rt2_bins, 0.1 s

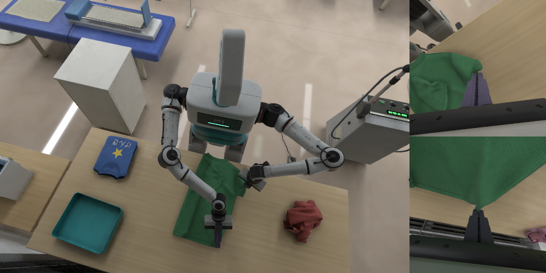R 629 113 830, 63 15 -76, -20 98 3, 2. L 311 210 863, -7 -1 -100, 42 91 -3, 3. Base. Camera 700 32 2100, -45 -8 -89, -21 98 2

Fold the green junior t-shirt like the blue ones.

0 128 124 131 130 129 126 253 127 120 135 129 129 137 252 128 128 128
